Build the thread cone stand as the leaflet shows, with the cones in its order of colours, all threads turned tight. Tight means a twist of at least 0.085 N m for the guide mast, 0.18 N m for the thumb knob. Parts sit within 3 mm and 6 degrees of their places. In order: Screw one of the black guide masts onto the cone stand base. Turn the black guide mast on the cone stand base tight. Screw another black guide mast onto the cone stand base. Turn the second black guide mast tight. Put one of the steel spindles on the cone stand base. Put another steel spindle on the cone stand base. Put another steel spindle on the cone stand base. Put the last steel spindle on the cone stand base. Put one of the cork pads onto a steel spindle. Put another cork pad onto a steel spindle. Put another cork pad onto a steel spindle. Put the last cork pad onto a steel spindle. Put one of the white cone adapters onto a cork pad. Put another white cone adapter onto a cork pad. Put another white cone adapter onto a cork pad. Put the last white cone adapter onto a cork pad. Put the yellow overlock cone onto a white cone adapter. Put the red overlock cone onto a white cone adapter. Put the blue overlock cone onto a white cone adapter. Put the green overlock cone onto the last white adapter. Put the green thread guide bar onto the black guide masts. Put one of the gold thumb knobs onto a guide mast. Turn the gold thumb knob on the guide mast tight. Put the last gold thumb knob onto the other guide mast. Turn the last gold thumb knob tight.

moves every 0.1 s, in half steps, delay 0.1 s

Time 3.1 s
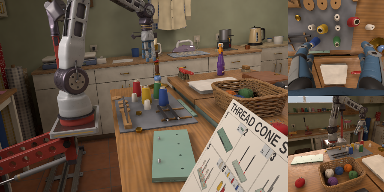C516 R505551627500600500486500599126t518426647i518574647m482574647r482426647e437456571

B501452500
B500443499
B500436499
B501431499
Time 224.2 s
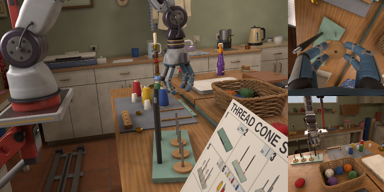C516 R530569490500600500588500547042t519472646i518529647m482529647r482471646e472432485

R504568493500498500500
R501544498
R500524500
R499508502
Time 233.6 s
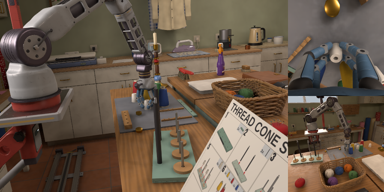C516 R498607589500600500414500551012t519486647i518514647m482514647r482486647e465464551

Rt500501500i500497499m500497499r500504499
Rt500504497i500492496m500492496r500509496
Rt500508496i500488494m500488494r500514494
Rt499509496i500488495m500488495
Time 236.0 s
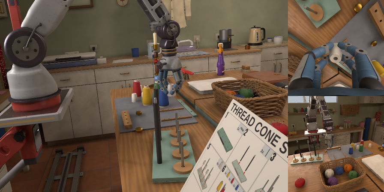C516 R529573521499600500418499558008t519488646i518512646m482511646r482488646e473437504

R533490376498504499500
R522492373500504500500
R513496371500506500500
R502500370
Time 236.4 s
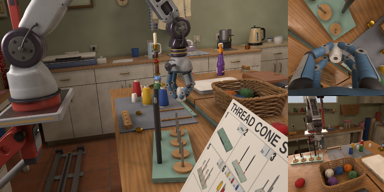C516 R533572499500600501420499560008t519488646i518512646m482511646r482488646e475435489

R494504370498504500500
R490506369498504500500
R485506368498504500500
R483506366498504500500
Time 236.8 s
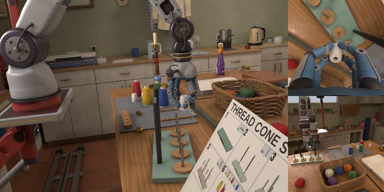C516 R531573472500600501422499562008t519488646i518512646m482511646r482488646e475434475

R481506367498504500500
R482508372500504498500
R483510383500504498500
R488518410498504500500
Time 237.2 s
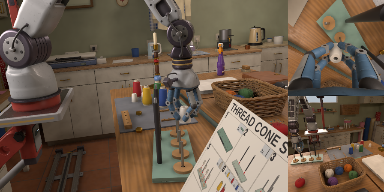C516 R528574446501600501424500564008t519488646i518512646m482511646r482488646e473435460

R492522442
R495518472
R498512490
hold
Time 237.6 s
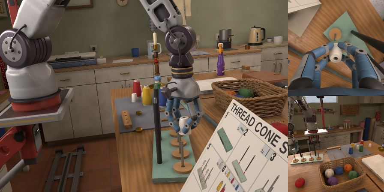C516 R527578439500600500424500565008t519488646i518512646m482511646r482488646e475438455

hold
hold
R497500495
R493502489
R487506481
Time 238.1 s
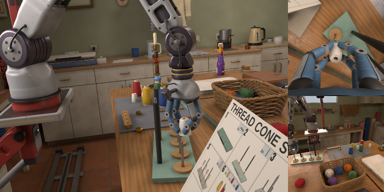C516 R526578438500600500424500565008t519488646i518512646m482511646r482488646e475438455

R482510478
R485514481
R492518492
R500526498
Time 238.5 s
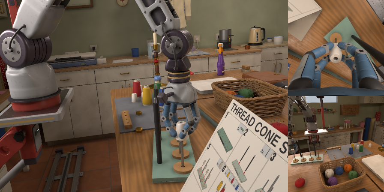C516 R523580434500600500424500565008t519488646i518512646m482511646r482488646e475439452

R500536500
R502560501
R502578501
R500582500
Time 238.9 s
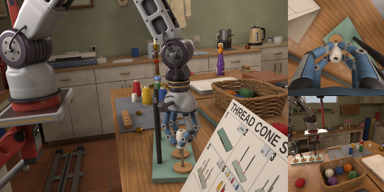C516 R524590434500600500424500565008t519488646i518512646m482511646r482488646e481446450

R500568500
R500544500
R500524500
hold
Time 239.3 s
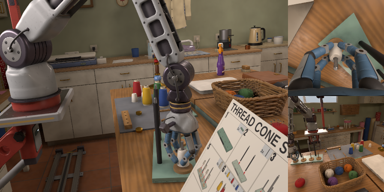C516 R524602434500600500424500565008t519488646i518512646m482511646r482488646e486454448

hold
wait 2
R500500500t499505498i500492497m500492497r500509496
R500502500t500502499i500497499m500497499r500503499
Rt500499500i500501500m500501500r500499500
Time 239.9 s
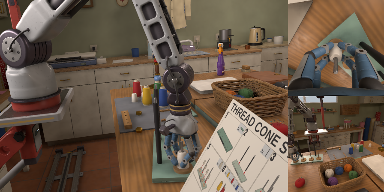C516 R524602434500600500424500565009t519487646i518512646m482512646r482487646e486454448

hold
Rt500499500i500501500m500501500r500499500
Rt500499500
R500496500t500497500i500503500m500503500r500497500
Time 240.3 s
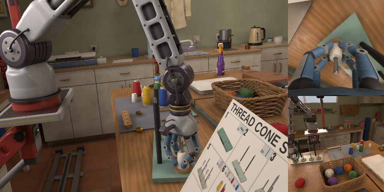C516 R524603434500600500424500565013t519485646i518514646m482513646r482486646e486454448

R500488500t500492500i500508500m500509500r500492500
R500466500t499488501i500513500m500514500r500487500
R500442500t499492500i500510500m500510500r500491500
R500410500t500497500i500505500m500505500
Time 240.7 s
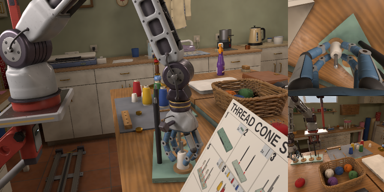C516 R524594434500600500424500565035t518475646i518526646m482525646r482475646e483449449

R500386500r500499500
R500370500
R499368502
R498372509
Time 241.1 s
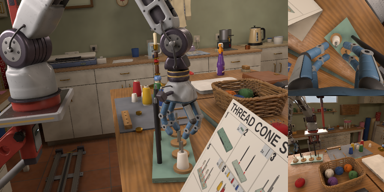C516 R524572434500600500424500565035t519475646i518526646m482526646r482474646e470434454

R496378517
R495394530500502500500
R490412544500504500500
R485436565500506502500
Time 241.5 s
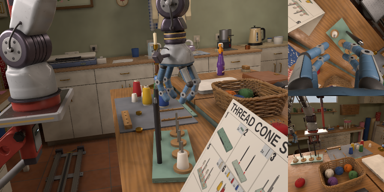C516 R522550440501600499425501566035t519475646i518526646m482526646r482474646e456423462

R482454583502506501500
R479476604502506500500
R473490616500508500500
R472502627500508500500
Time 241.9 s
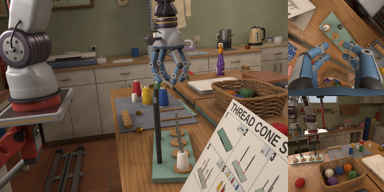C516 R518544460500600500428501570035t519475646i518526646m482526646r482474646e449417471

R471506631502508501500
R470510635502508501500
R470512635502510500500
R470512635502510500500
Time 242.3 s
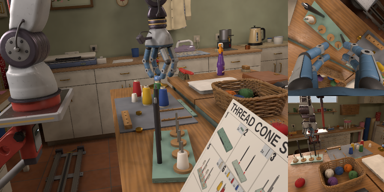C516 R512545486500600499433500574035t519475646i518526646m482526646r482474646e445416482

R470514633502508500500
R471518633502508500500
R471522633502508501500
R471526633502510501500
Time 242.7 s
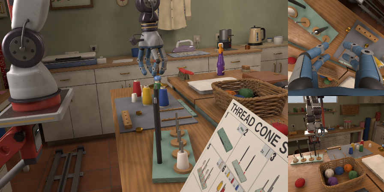C516 R506549513500600500437501578035t519475646i518526646m482526646r482474646e445416493

R471532631502510500500
R471534631502508500500
R473538631502508501500
R473538631502508501500
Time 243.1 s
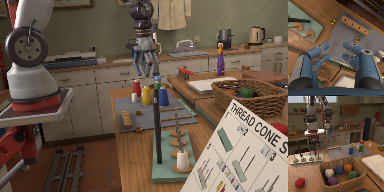C516 R500555539500600500442500582035t519475646i518526646m482526646r482474646e448421507

R473540631502510500500
R470540629502510500500
R470542629502508500500
R470540629502508500500
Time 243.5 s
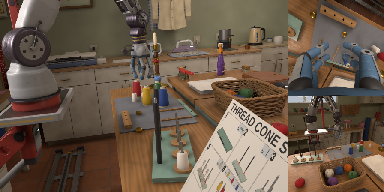C516 R494563565500600500448500585035t519475646i518526646m482526646r482474646e450428523

R472540629500508500500
R472540629500510502500
R472540629502510501500
R470540629502508500500
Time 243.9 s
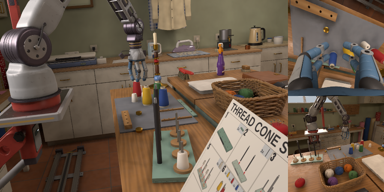C516 R487573595500600499454500589035t519475646i518526646m482526646r482474646e450439540

R470540629502508500500
R472544627502508500500
R474546618502508500500
R477552598502506500500
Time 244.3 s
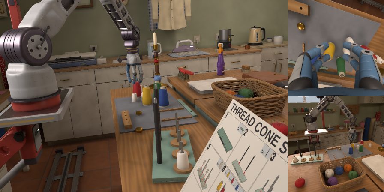C516 R482580617500600499458501591035t519475646i518526646m482526646r482474646e448454556

R484558574502506500500
R490556544
R495546522
R500528506
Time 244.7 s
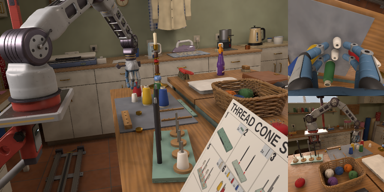C516 R480592627500600500461500592035t519475646i518526646m482526646r482474646e447466564

R500516502
R500506500
hold
hold
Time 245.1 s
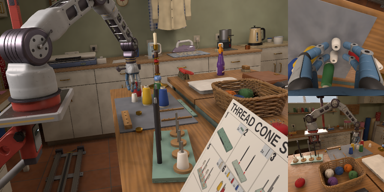C516 R480593628500600500461500592035t519475646i518526646m482526646r482474646e447468564

R500504500
R498514500
R498536500
R498554499
R500562498
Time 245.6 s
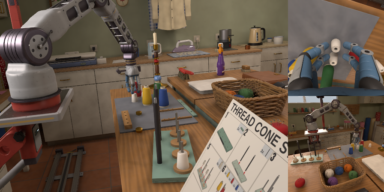C516 R479599628500600500461500592035t519475646i518526646m482526646r482474646e448472566

R500554500
R500536500
R500518500
hold
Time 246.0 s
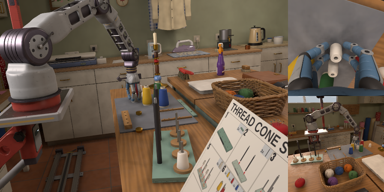C516 R479607627500600500461500592035t519475646i518526646m482526646r482474646e449477568

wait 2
Ri500499500m500499500r500501500
Rt499504500i500496500m500496500r500505500
hold
Rt500504500i500496500m500496500r500505500
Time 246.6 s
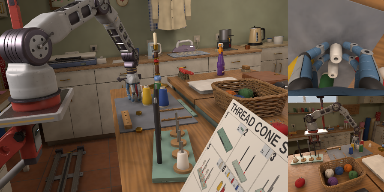C516 R479607627500600500461500592031t518477646i518524646m482524646r482477646e449477568

Rt500504500i500496500m500496500r500505500
Rt500504500i500496500m500496500r500505500
Rt500504500i500496500m500496500r500505500
Rt500504500i500496500m500496500r500505500
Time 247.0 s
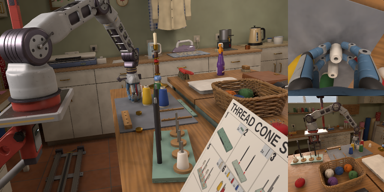C516 R479607627500600500461500592020t518483646i518519646m482518646r482483646e449477568

Rt500504500i500496500m500496500r500505500
Rt500504500i500496500m500496500r500505500
Rt500504500i500496500m500496500r500505500
Rt500499500i500499500m500499500r500501499
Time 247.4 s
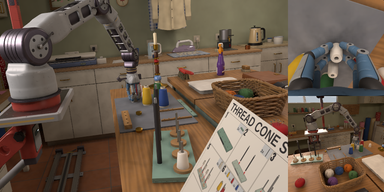C516 R479607628500600500461500592013t518487646i518516647m482515647r482487647e449477568

Rt500502499i500494498m500494498r500506498
Rt500506497i500489495m500490495r500511495
Rt500509497i500487495m500487495r500513495
R500496500t500508497i500489496m500489496r500512495
